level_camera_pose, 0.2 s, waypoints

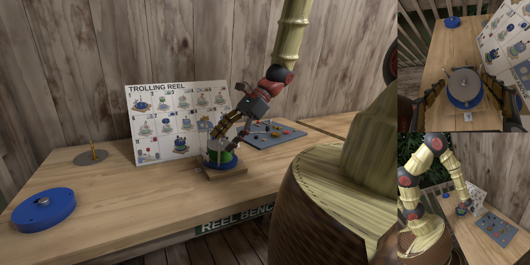R 76 262 563, -65 73 -19, -27 2 96, 100. Camera 361, -1 38 93, 100 1 0
R519566391435573481473502596100

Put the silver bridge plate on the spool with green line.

R519556391436574481473502596060
